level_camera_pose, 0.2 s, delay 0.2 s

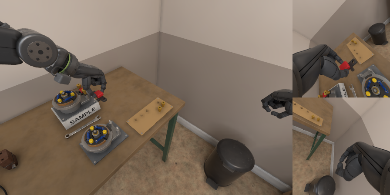R 413 351 296, 0 100 0, -34 0 94, 0, tips 15 32 90, 16 47 92, 5 37 62, -8 34 55, -18 33 50. L -161 294 341, 0 100 -1, -68 -1 -74, 9, tips 14 -24 104, 13 -53 105, 5 -38 52, -8 -36 47, -18 -35 43. Base. Camera 541, 0 68 73, 100 0 0
R603588324500600500466500594000t500500500i500500500m500500500r500500500l500500500 L460574335500600499432499426009t500500500i500500500m500500500r500500500l500500500 B500500500

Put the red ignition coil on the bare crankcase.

R603587324500600500466500594000 L459573335500600500432500426000t500486496i503513496m500500501r500501500 B508484488
